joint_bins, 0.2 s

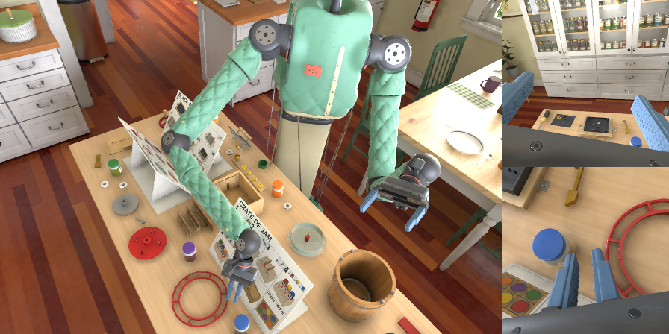R joints 46 38 -66 91 21 -69 -111, 897 -237 905, 59 -14 -79, -24 -97 0, 16. L joints 29 8 -3 122 41 -67 148, 819 140 1369, 81 -58 -10, -58 -75 -33, 110. Torso joints 888. Base. Camera 1350 -170 2053, -68 -5 -73, -13 99 5

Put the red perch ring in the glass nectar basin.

125 125 127 116 126 137 129 37 128 128 128 128 128 128 128 255 128 128 128 128
